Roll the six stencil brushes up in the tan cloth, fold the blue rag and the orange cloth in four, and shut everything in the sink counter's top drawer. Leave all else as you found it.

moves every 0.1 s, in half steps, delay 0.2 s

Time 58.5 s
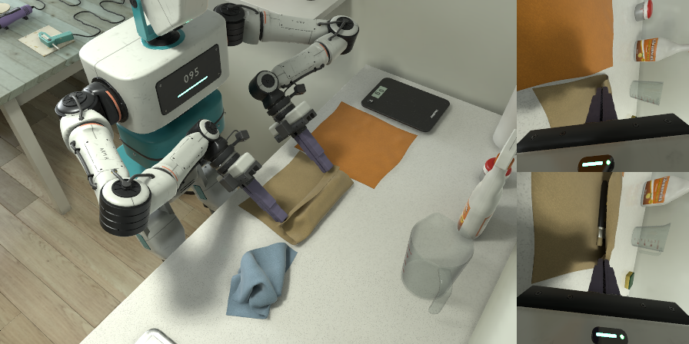C547 R503724416567559455543420459002e431663380 L534722455560560447552421468002e548679542

hold
R500502500503500503500 L500504500503500503500
R501506499506500505500 L500510500504500504500
R504512498507500507500 L500514500505502507500
R503514500507500510500 L499516501507502510500
R501512499507498510500 L500514503506500508500
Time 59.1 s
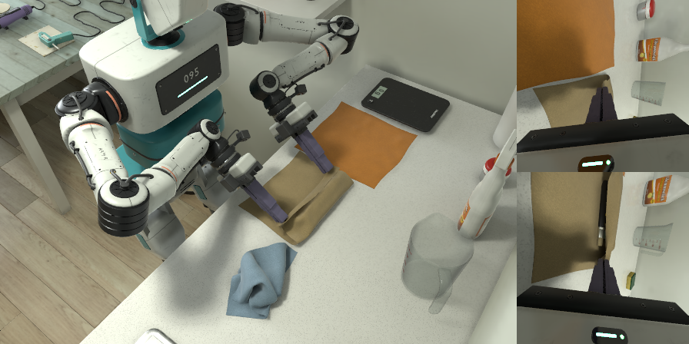C547 R504724416566561456545421457002e431663380 L534723455559562448553422467002e548679542

R501508499506498505500 L500512500505500507500
hold
R500500500501500501500
R500500500
hold
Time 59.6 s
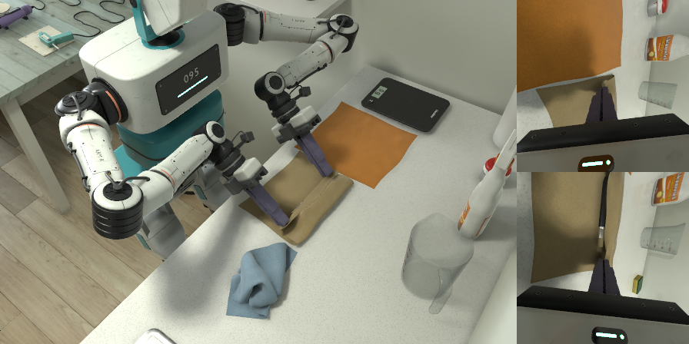C547 R504727416562567460550427453002e429663379 L534727455554568451558427463002e548679543

R500500500500500500526 L500500500500500500526
hold
hold
hold
hold
hold
